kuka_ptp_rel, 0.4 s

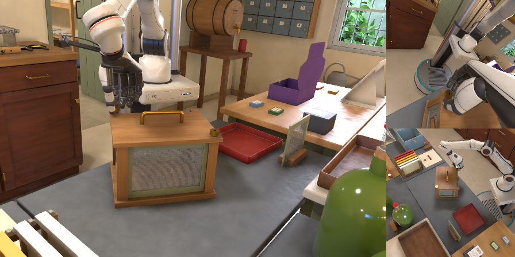R joints 35 43 67 -52 137 129, 489 -322 949, -1 0 -100, -82 57 1, 35, tips 21 39 177, 30 95 178, 6 94 178, -18 95 173, -40 98 155. Torso joints 495. Base. Camera 1435 -607 1282, -79 48 -38, 49 87 8

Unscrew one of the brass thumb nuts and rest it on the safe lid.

PTP_REL {A1 4.46, A2 -0.38, A3 0.87, A4 14.44, A5 -4.72, A6 21.20}
GRIP(18.4)
SET_thumb({thumb_x 1.3, thumb_y 10.2, thumb_z -2.6})
SET_index({index_x -0.5, index_y -3.8, index_z -0.8})
SET_middle({middle_x 0.1, middle_y -2.4, middle_z -0.8})
SET_ring({ring_x 0.0, ring_y -3.7, ring_z 0.1})
SET_little({little_x 0.0, little_y -4.6, little_z 0.0})
